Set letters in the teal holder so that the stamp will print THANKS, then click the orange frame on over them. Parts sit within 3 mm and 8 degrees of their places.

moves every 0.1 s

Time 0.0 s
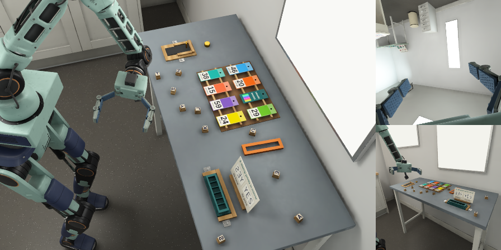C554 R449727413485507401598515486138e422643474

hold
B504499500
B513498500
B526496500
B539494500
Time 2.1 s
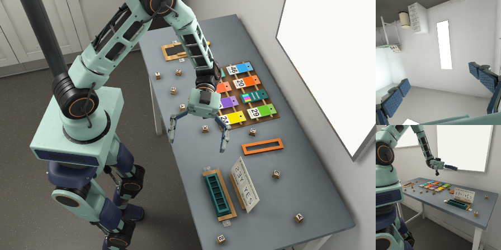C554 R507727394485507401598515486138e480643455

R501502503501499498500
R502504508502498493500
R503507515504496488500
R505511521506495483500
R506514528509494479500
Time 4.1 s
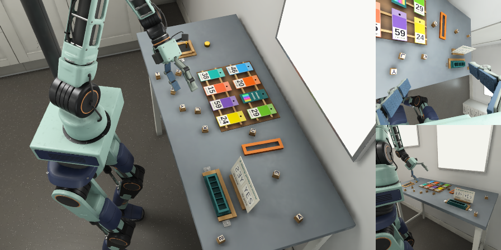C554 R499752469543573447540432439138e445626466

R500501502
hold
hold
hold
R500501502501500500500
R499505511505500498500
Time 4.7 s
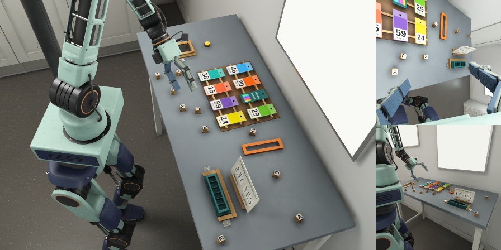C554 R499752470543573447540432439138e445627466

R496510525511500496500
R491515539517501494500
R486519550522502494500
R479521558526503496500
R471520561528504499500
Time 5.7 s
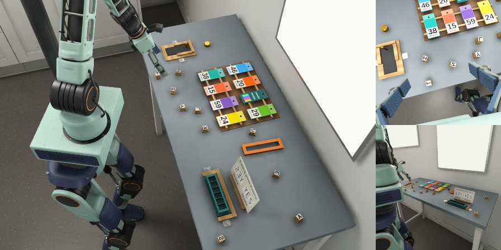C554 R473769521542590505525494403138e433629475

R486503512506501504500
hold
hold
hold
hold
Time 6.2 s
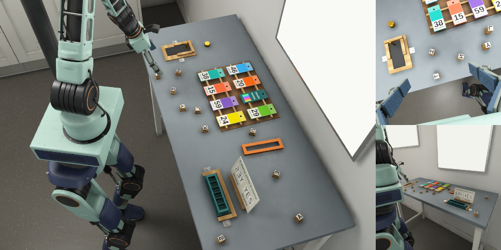C554 R470770524539591510524500403138e433629475

R497503504500500500460
R495507508500500500460
R495511509500500500460
R496512507500500500460
R497513504500499500460
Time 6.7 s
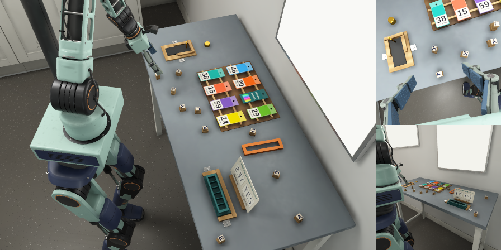C554 R468773527539591510524500403115e432633480

R498513502500499500460
R500514501500500500460
R500514501501500500463
R500514501
R500514500500500500500
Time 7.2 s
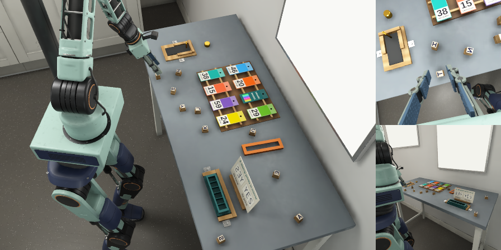C554 R468782528539591510525500403042e429638486

R500514500
R500514500
R499513500
R500510500
R500505500
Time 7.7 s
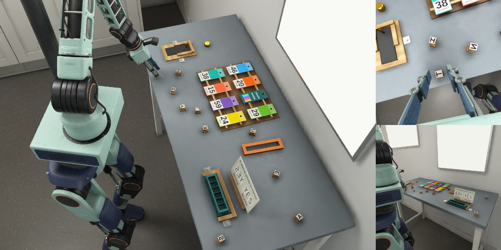C554 R468789528539591510524500403042e427643491

hold
R500500500
R500500500500500500471
hold
hold
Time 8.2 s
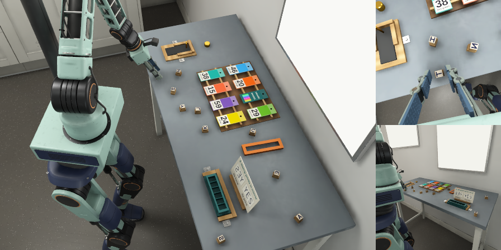C554 R467789528539591510524500403033e427644491

hold
hold
hold
hold
R501497500500500500494
R501492500
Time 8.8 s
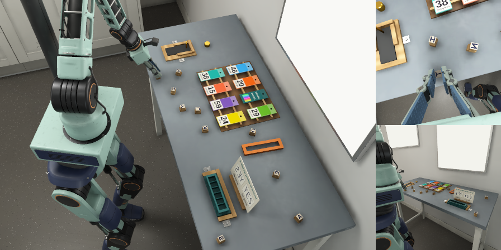C554 R467789528539591510524500403017e427643491

R500486500
R499484500
R500489499
hold
hold
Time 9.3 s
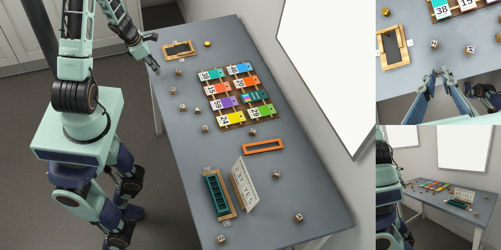C554 R467783528539591510524500403017e429639486

hold
hold
R501491498
R503481495500501500500
R509476484500503500500
R515478473500506500500
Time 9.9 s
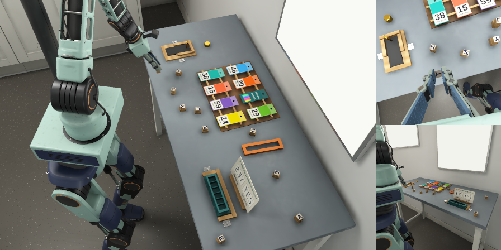C554 R468778526539591510523500403017e431634481

R525481465500510500500
R532486462499514500500
R538491462499515500500
R542493463500516500500
R543495463500516500500
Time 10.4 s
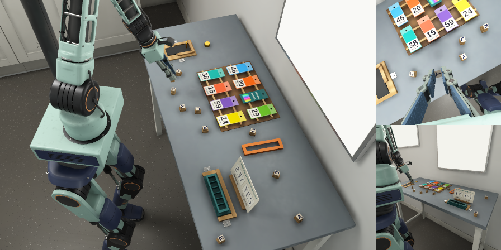C554 R487769504540592500498500400017e438627470

R541496464499516500500
R541497463499515499500
R539498462500515499500
R537499459500516500500
R534499457500515500500
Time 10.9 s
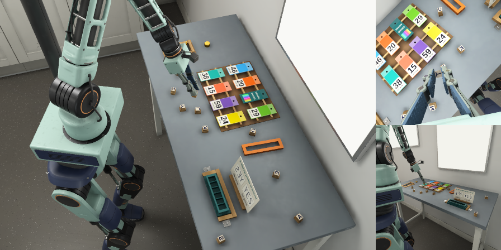C554 R508768482538592487468500405017e449627464

R531499455500515499500
R527498453500515499500
R524499451499516500500
R522499449499516500500
R518500448499515500500
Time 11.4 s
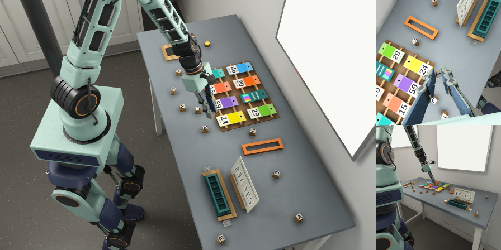C554 R523767456533592477442500418017e458627457

R514500446500515500500
R509500446500515499500e513500482
R506500445500516499500e512500482
R503501445499516500500
R501501446499515500500
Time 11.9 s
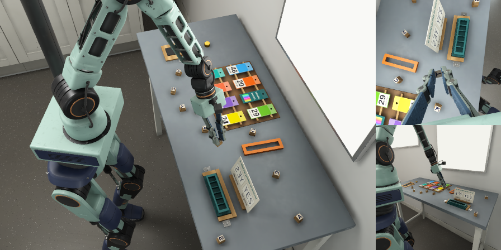C554 R527768425525592468421500439017e465627447

R499501444499515500500
R496502444500516500500
R497503445500515500500
R500505446500515500500
R504506449499513500500
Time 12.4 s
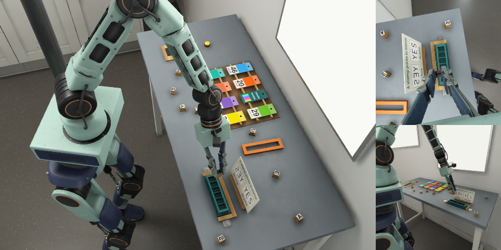C554 R525769395514592463407500464017e472629436

R507508454499509500500
R508511464499505499500
R508515475500502499500
R505515487
R502514496
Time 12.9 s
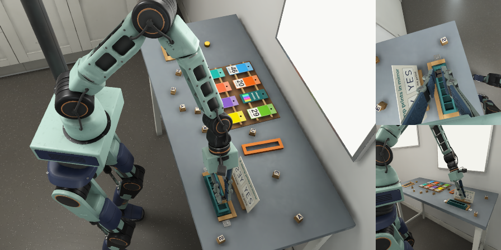C554 R528776377511592461404500473017e482636428

R501508501
R500503501
hold
hold
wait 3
R500499501
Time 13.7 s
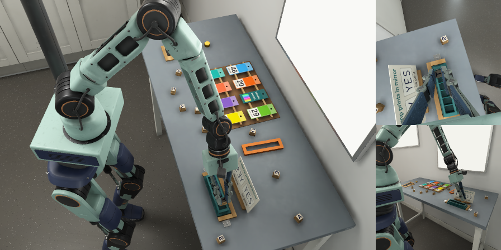C554 R528778377511591461404500473017e484638429

Re499499497
hold
hold
hold
R500504497
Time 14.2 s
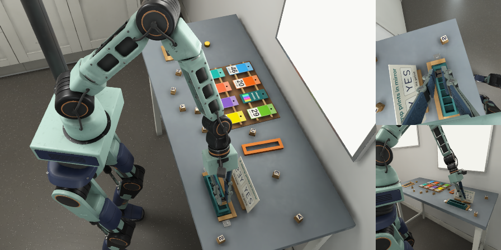C554 R528778377511591461404500473017e483638428

R500508494499501500500
R500510496
R500509499
R500507500
R500507500
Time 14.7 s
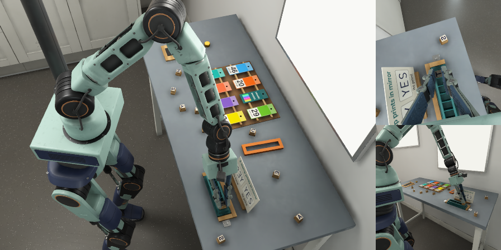C554 R528783376511591460404500474017e487642430

R500507500
R500506500
R500505500
R500503500
hold
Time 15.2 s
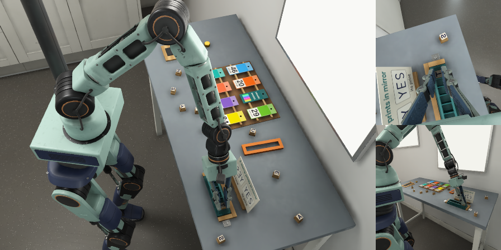C554 R528786376511591460404500474017e489644431

hold
R500500500500500500510
R500500500500500500508
hold
hold
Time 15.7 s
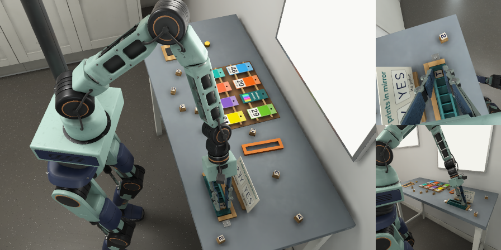C554 R528786376511591460404500474025e489644431

R500499501
R500491501
R500481502500499500517
R497476513500497500500
R494477527500493501500
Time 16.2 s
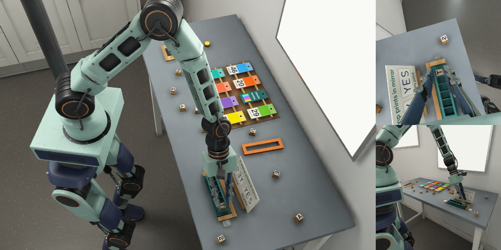C554 R528779378512591460404500472032e484638431

R494483541500486501500
R494489549500479500500
R496494552500475500500
R499496552500474500500
R501497552500474500500
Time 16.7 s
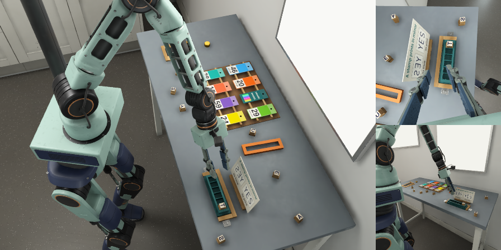C554 R526773404526591468422500437042e471631446

R501498552500474500500
R500499553500474500500
R498499552500474500500
R497499552500474500500e479502525
R496500552500475500500e479503524
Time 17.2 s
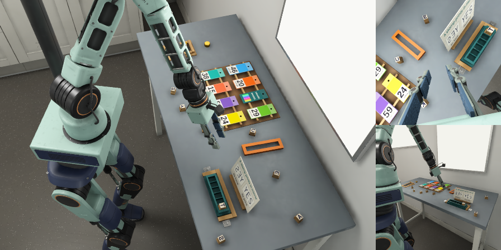C554 R526772433538591483461499408042e460631462

R494500552501474500500e479504523
R491500551501474500500e479503521
R488500551500474500500e479503519
R486500551500474500500e480503515
R484501551501474500500e481502512
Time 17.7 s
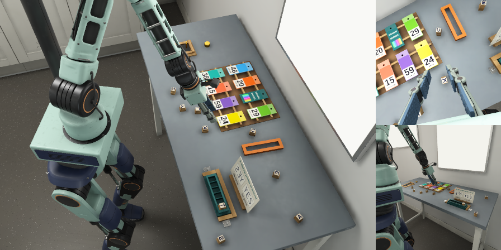C554 R521772462542591503510499400042e448633473

R481501549501474500500e483502510
R479501547500474500500e484501509
R477501547500473500500e486501508
R476501546501474500500e487502507
R475502546501474500500e489502506
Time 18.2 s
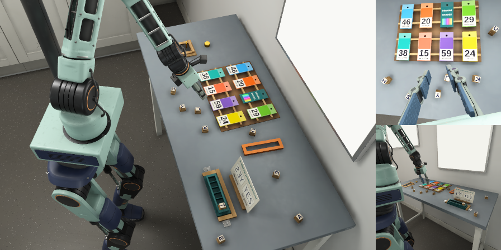C554 R510772488535591523557499418042e439634479

R474503546501474501500e491503506
R473503546501474501500
R474504544500474500500
R475505544500475500500
R479506543501479500500e497510512
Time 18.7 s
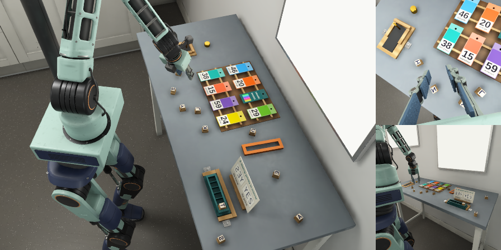C554 R496774513520591537589499454042e436636482

R483508540501483500500e496513515
R487512534501490501500e498515515
R491515526501495501500
R496516513
R499514504
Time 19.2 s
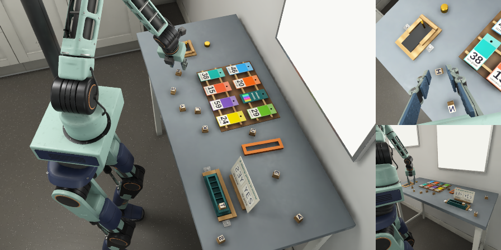C554 R490781530512591540596500470042e435644490

R500508501
hold
hold
hold
R500507500
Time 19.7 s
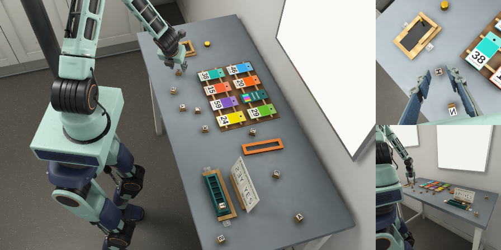C554 R490784530512591541595500470042e436645491

R500513501499501499500
R500514501
R499511500500500500500
R500506499
hold
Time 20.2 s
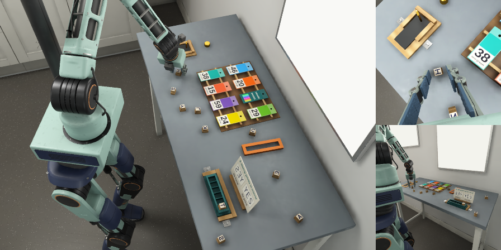C554 R490789530513591540595500470042e436650495

R500500500
R500500500500500500470
hold
hold
hold
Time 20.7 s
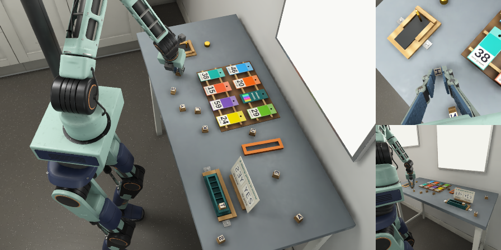C554 R490789530513591540595500470017e436650495

hold
hold
hold
R500497500500500500494
R500492500e496495497
R499486500
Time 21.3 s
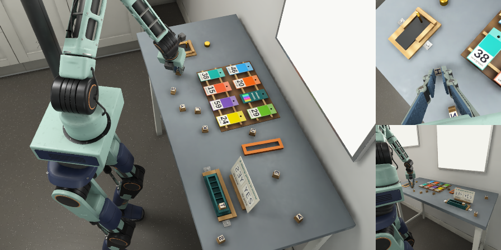C554 R490788530513591540595500470017e435649494

R499484500
R500489500
hold
hold
R500500500
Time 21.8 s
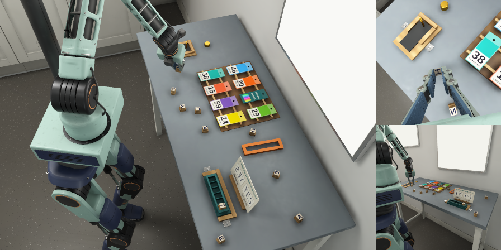C554 R490783530513591540595500470017e435645491

R500498500
R501490498500501500500
R502482494500502500500
R505479484500506500500
R510479472500511500500e497480481
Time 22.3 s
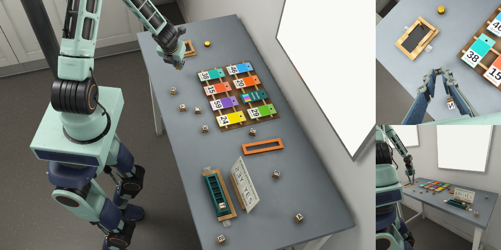C554 R491777527515591539594500465017e435639486

R515482463500517500500e497482482
R519487459500522500500e499485483
R523492457499525500500e502489486
R525494457499525500500e504492489
R526495457500525500500e506495492
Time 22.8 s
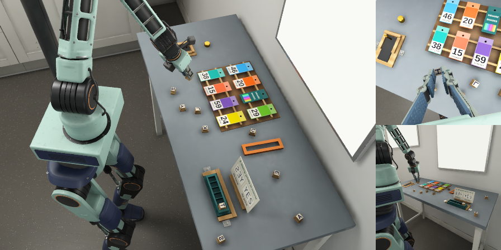C554 R501770505529591531573500431017e435632477

R526497457500526500500e508497493
R526498457499526500500e509497493
R525498456499526500500
R523498456500525500500
R522499455500526500500
